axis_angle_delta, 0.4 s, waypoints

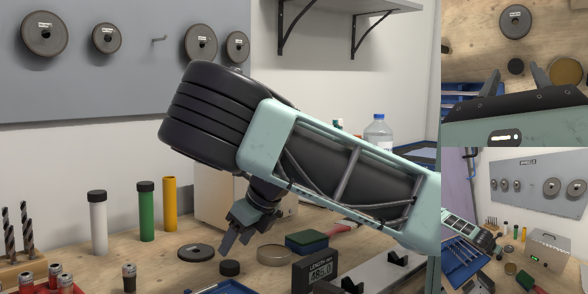R 218 -606 969, 9 -50 -86, -98 -18 0, 63. Camera 769 -10 1311, -64 -75 -16, -76 65 0

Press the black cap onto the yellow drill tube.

position: -0.1 -0.2 -0.8; rotation: 0.75 -0.10 -0.66 0.2
